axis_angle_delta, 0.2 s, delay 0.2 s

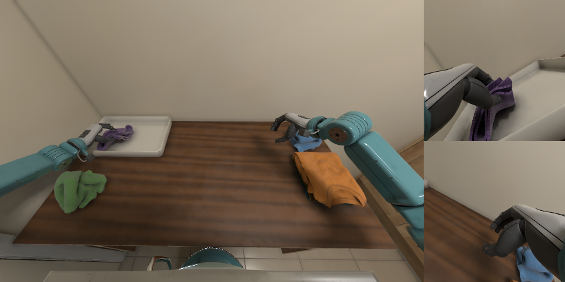R 537 -254 952, 16 34 -93, 99 0 17, 41, tips 15 19 124, 21 75 125, 4 75 125. L 611 458 871, 56 -27 -79, -82 0 -58, 6, tips 16 -37 124, 21 -58 125, 4 -58 125. Base. Head 0 49. Camera 149 0 1352, 66 0 -75, 0 -100 0

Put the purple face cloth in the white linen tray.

right position: 0.0 0.0 0.0; gripper: 4.1; thumb: 0.0 0.0 0.0; index: 0.0 0.0 0.0; middle: 0.0 -0.1 0.0
left position: -1.1 -1.2 -1.5; rotation: -0.18 0.97 -0.14 6.1; gripper: 0.0; thumb: 0.2 -1.7 -0.7; index: 0.0 1.2 -0.4; middle: 0.0 0.6 -0.3
base: 0.0 0.0 0.0
head: 0.1 0.0
